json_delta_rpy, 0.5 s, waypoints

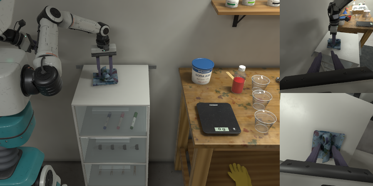R 530 -385 253, 0 0 -100, -16 99 0, 50. L 492 -131 404, 37 -73 -57, -89 -46 1, 40. Camera -826 -576 1095, 81 0 -58, 0 -100 0

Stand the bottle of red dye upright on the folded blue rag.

{"right": {"position": {"x": -10.8, "y": 33.9, "z": 49.4}, "rotation": {"roll": -0.1, "pitch": 0.0, "yaw": 0.0}}, "left": {"position": {"x": 0.0, "y": 0.4, "z": -0.2}, "rotation": {"roll": -0.3, "pitch": -0.2, "yaw": 0.0}}}
